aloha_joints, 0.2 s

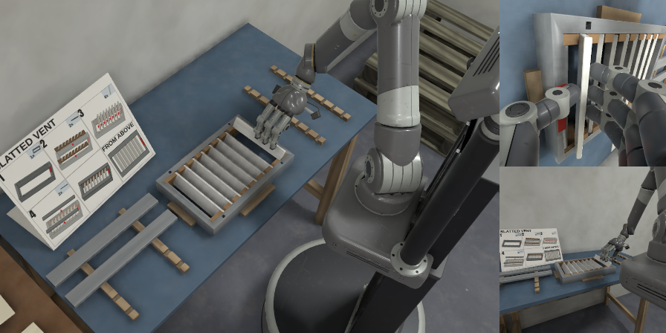R joints 57 33 17 123 20 60 -162, 433 -116 74, 17 64 -75, 18 73 66, 6, tips 0 -15 175, 30 15 178, 0 15 179, -30 15 178. Torso joints 730. Camera 76 880 1392, 22 -54 -81, -89 -46 6
[1.002, 0.585, 0.305, 2.149, 0.340, 1.041, -2.828, 0.04, 0.000, -0.015, 0.175, 0.030, 0.015, 0.178, 0.000, 0.015, 0.179, -0.030, 0.015, 0.178, 0.730]

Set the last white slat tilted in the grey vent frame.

[1.002, 0.587, 0.304, 2.149, 0.340, 1.040, -2.828, 0.08, 0.000, -0.019, 0.175, 0.030, 0.017, 0.177, 0.000, 0.017, 0.178, -0.030, 0.017, 0.177, 0.730]
